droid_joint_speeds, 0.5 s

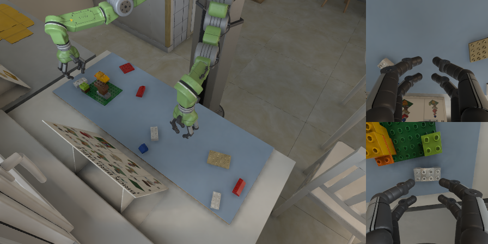R joints -6 41 25 29 141 116 135, 664 -132 79, 0 0 -100, 98 22 0, 44, tips 19 -30 146, 18 30 146, -18 30 147, -18 -30 146. L joints 39 -13 66 60 119 150 10, 404 459 108, 0 -1 -100, -35 94 -1, 18, tips 18 17 147, 18 -17 146, -18 -17 146, -18 17 146. Torso joints 661. Base. Camera 743 884 919, -36 -46 -81, -83 55 6

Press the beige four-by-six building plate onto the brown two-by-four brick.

[0.00, 0.00, 0.00, 0.00, 0.00, 0.00, 0.00, 0.65, 0.000, 0.000, 0.000, 0.000, 0.000, 0.000, 0.000, 0.000, 0.000, 0.000, 0.000, 0.000, 0.55, 0.61, -0.55, -0.20, 0.23, -0.30, 0.30, 0.85, 0.000, 0.000, 0.000, 0.000, 0.000, 0.000, 0.000, 0.000, 0.000, 0.000, 0.000, 0.000, 0.000, 0.000, 0.000, 0.000]
